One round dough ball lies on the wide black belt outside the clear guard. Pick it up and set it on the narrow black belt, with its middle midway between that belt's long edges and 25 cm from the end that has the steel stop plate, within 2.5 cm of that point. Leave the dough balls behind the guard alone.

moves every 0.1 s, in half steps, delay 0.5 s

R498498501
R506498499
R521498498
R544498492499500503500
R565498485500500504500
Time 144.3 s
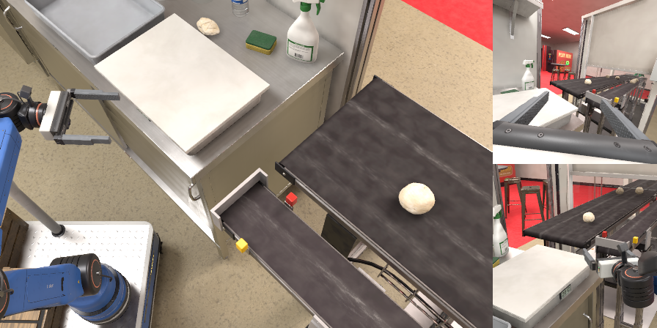C560 R401730423600507497496504400128

R583498480501500506500
R591500478501500506500
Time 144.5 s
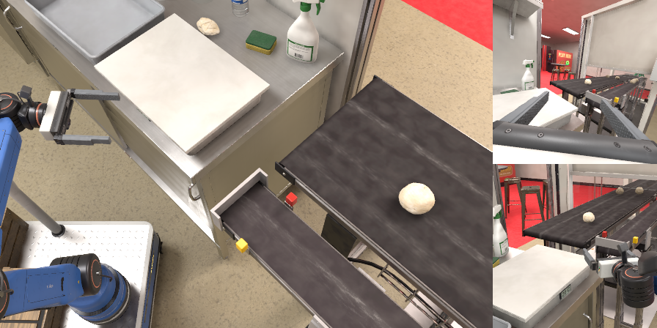C560 R401730422600507497496504400128

R593500478501500506500
R593502478501500508500
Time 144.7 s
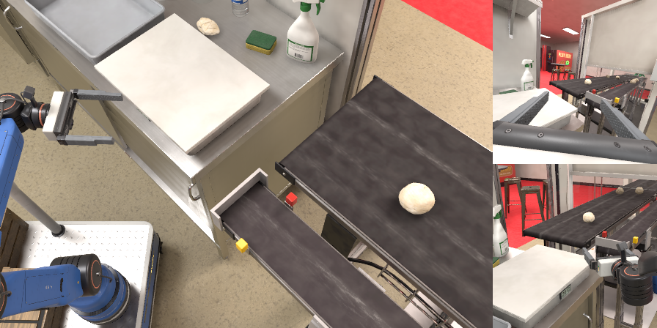C560 R404730422600507497496503400128

R593500479499500509500
R595502479499500509500
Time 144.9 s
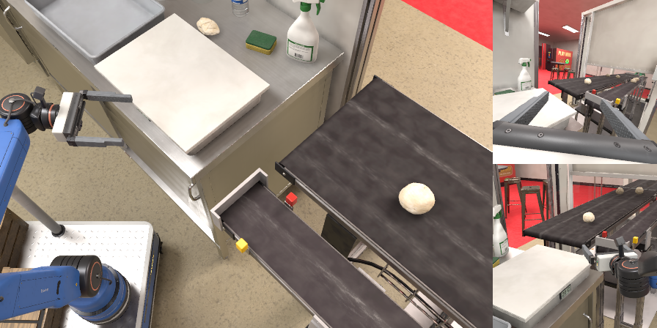C560 R412730420600509496496503400128

R597500478499500509500
R601502476500500511500
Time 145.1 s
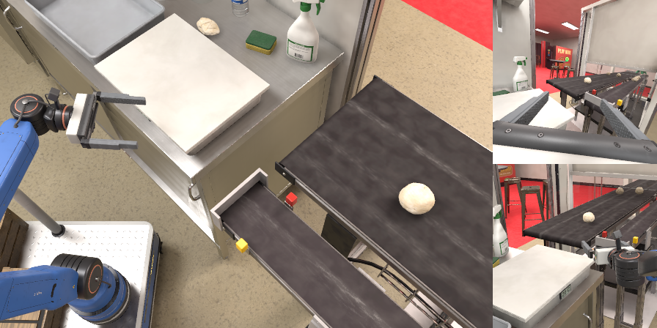C560 R422731418599511496496503400128

R605502475501500513500
R607504476501502513500
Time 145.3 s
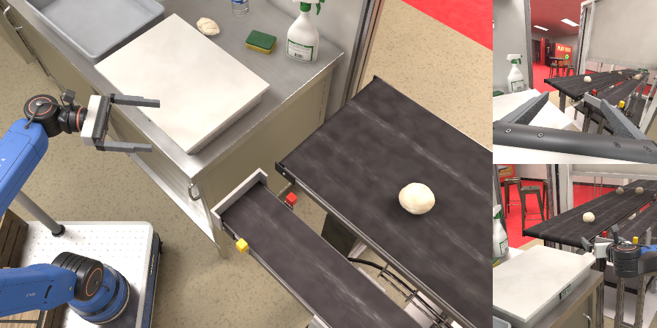C560 R432731415599515496495504400128

R609502475501502513500
R609502475500502511500
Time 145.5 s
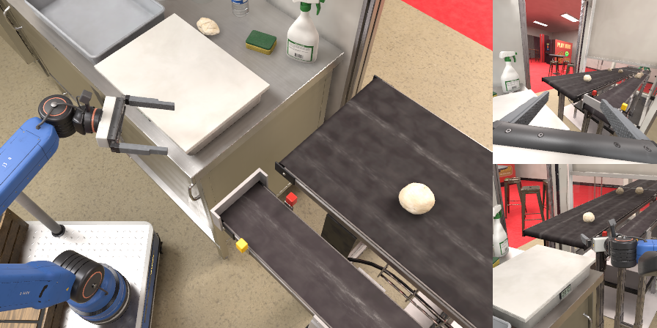C560 R442732413598518495495503400128

R608502473500502511500
R608504473499502513500
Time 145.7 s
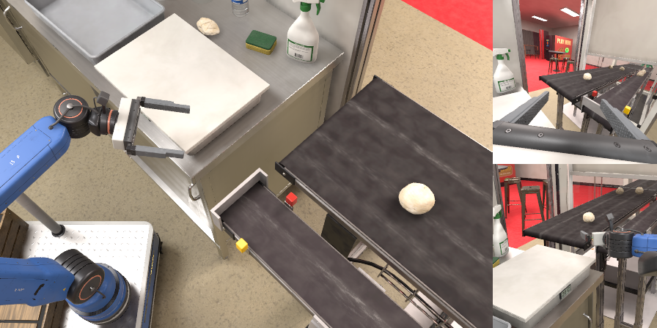C560 R453732410597522495495503400128

R608504473499500513500
R608504473501500513500
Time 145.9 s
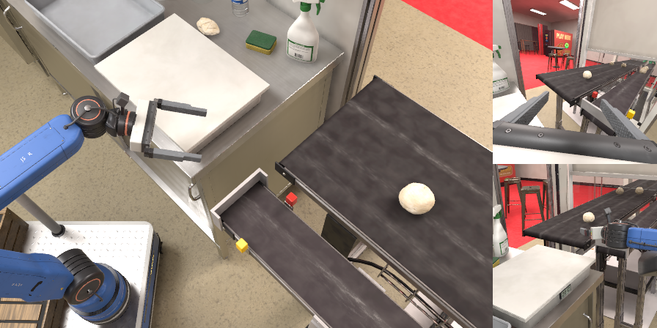C560 R464733408596527495494503400128

R608504473500502511500
R609506475498502512500
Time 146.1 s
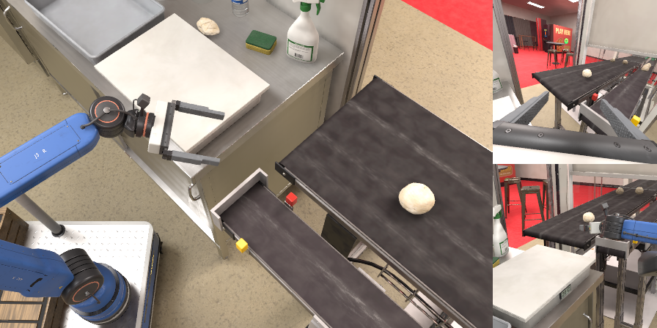C560 R475733405595531495493503400128

R609506475498502512500
R608506473500502511500
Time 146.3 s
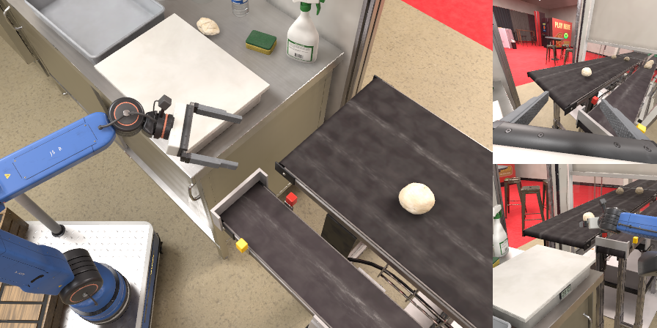C560 R487734402593536494493502400128

R608506473500502511500
R606508474500502511500
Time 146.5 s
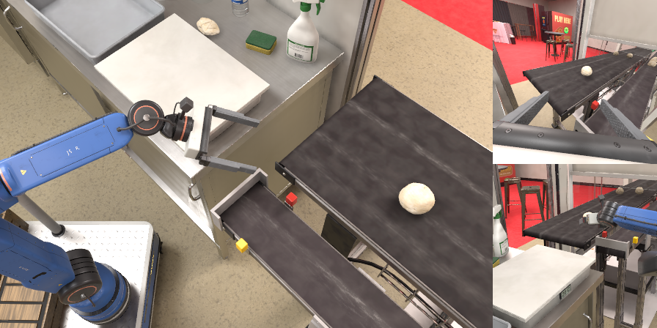C560 R498735399591541495493502400128

R606510474500502511500
R606510474499502509500
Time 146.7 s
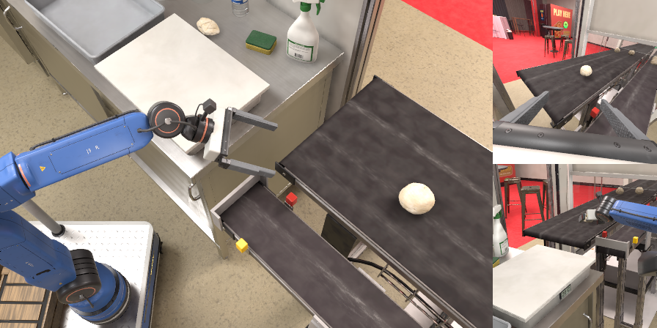C560 R509736397589545494492501400128

R606510474499500507500
R606512474499500507500
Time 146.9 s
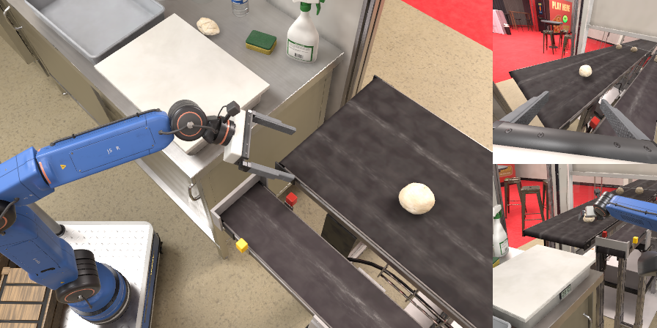C560 R521737394587549493492501400128

R606512474501502506500
R607516476501502506500
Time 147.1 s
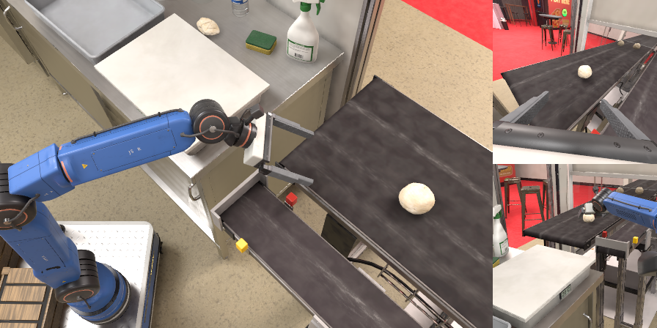C560 R532739391585553493491501400128

R605518477500500504500
R602522478499500503500
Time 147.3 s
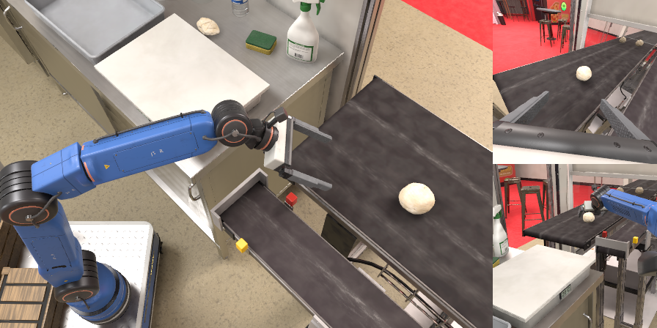C560 R543740389582556493491501400128

R598524480
R583526486
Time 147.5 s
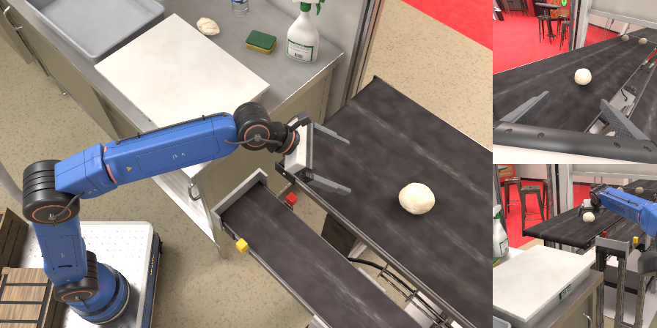C560 R557742385580559492490500400128

R566524487
R544516492
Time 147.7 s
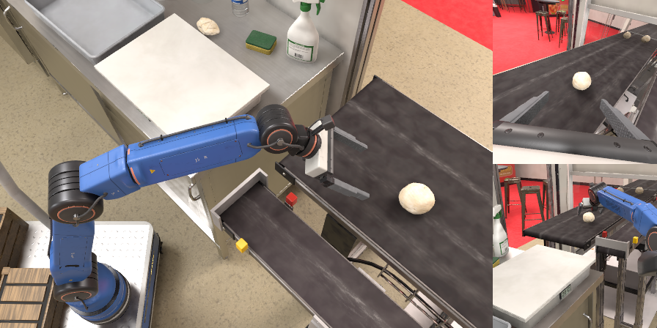C560 R566744383579561492490500400128

R529512496
R513504501
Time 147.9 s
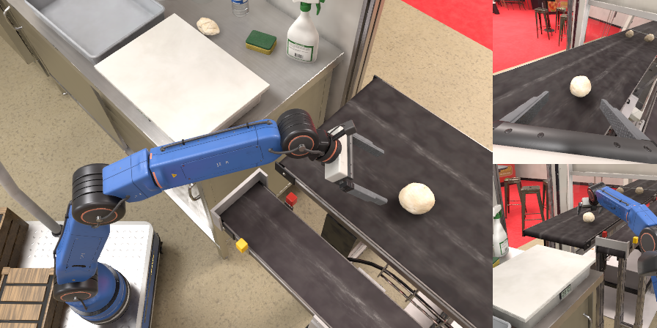C560 R576747381578562492490500400128

R504498500
hold
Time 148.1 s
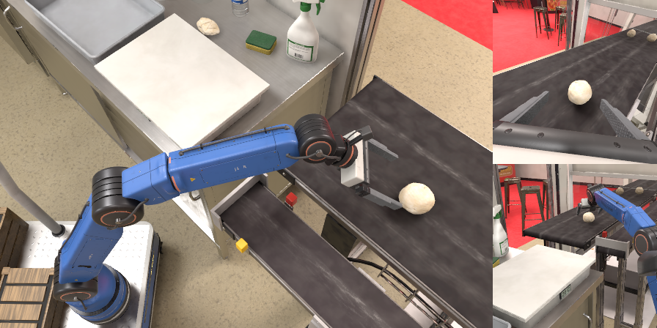C560 R585750380578562492490500401128

hold
hold
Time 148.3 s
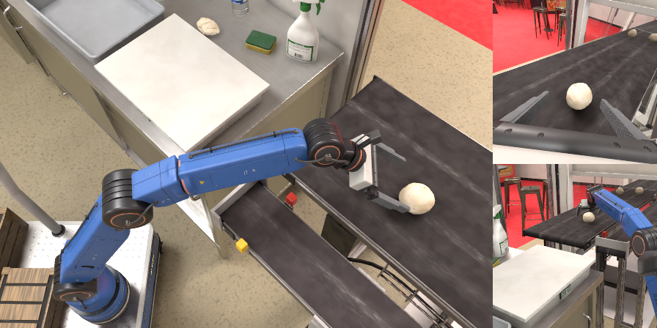C560 R589752379578562492490500400128

hold
R496494502
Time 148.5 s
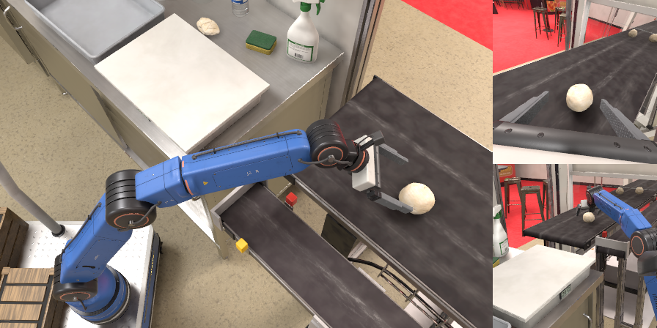C560 R591753379578562492490500400128

R494492502
hold
hold
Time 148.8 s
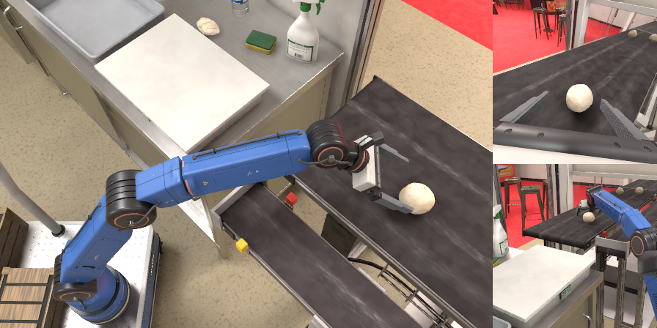C560 R591753379578562492490500401128

hold
R505502496
R513512490
R525530483
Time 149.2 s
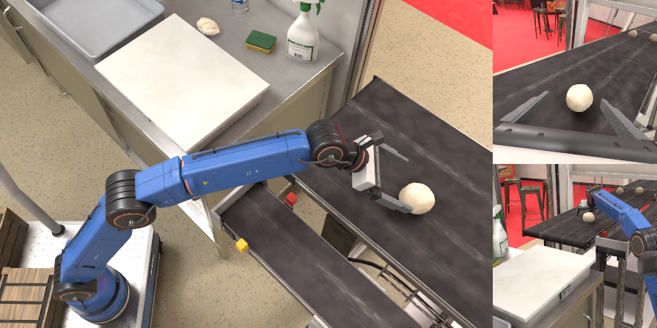C560 R590753379578562492490500401128

R534540479502502499500
R541544480
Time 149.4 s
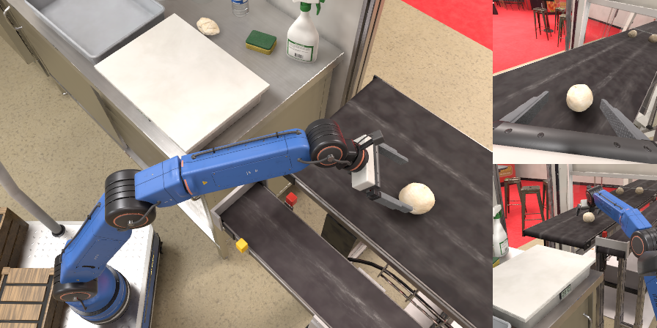C560 R590753379578562492490500401128

R537536484500502500460
R527526491500500500460
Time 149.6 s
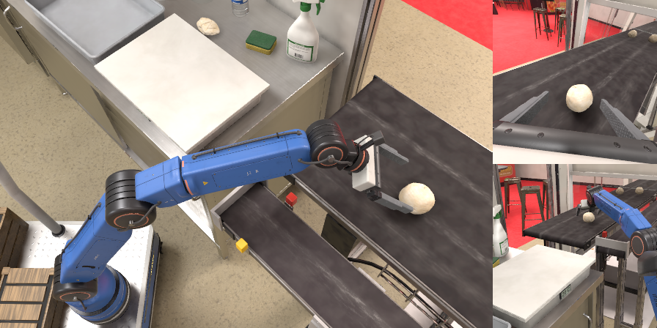C560 R591753378578562492490500400128

R516514497500500500460
R506504499499500498460
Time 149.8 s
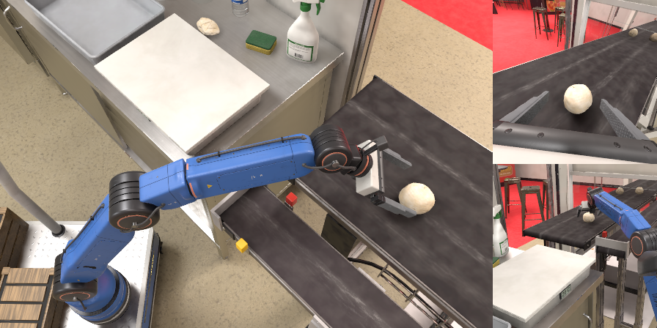C560 R594757376578562492490500401128

R501500502499500498488
hold
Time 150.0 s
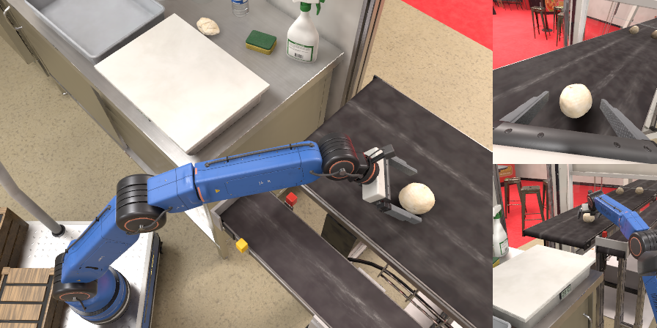C560 R599762374578562492489500401128

hold
hold
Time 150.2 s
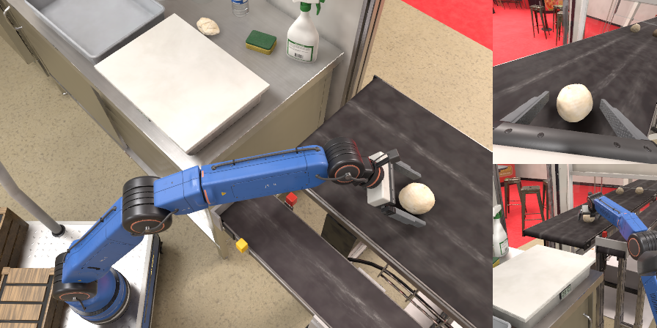C560 R601765373578562492489500401111

hold
R498496501500500500497
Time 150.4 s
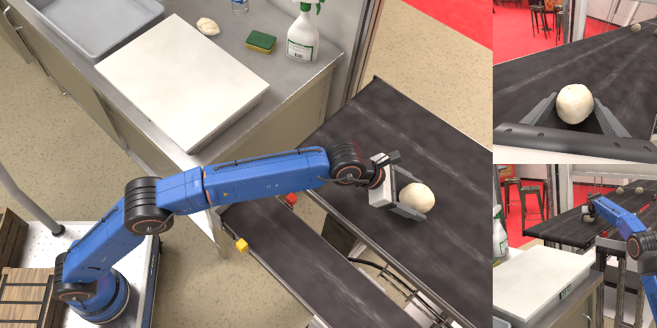C560 R602766374578562491489500401088

hold
R498496501500500500497
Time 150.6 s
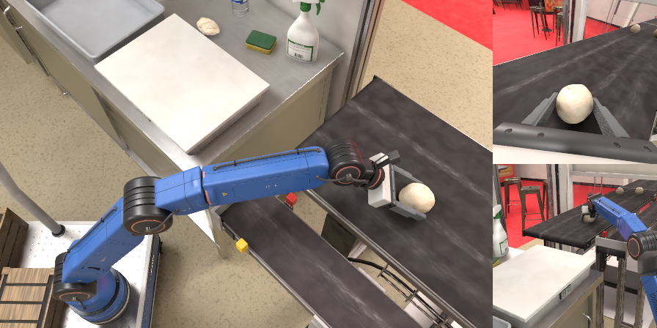C560 R602766374579561491489500401083

hold
R498494501500500500497
hold
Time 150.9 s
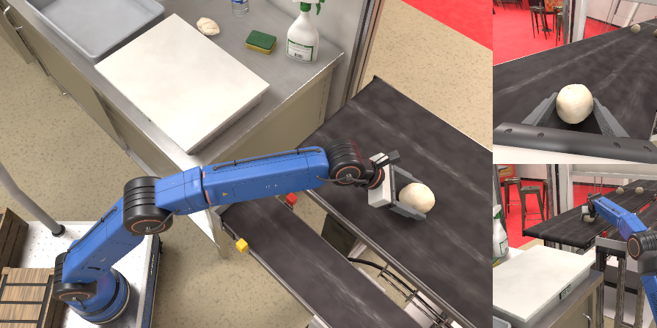C560 R602766374579561491489500401083

R498496501500500500497
hold
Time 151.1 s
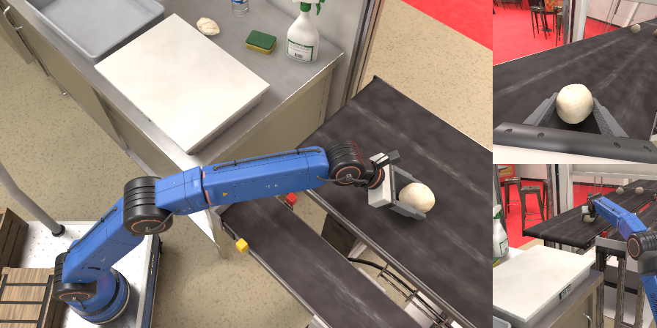C560 R602766374578561491489500401081

R498490501500500500497
R496482500
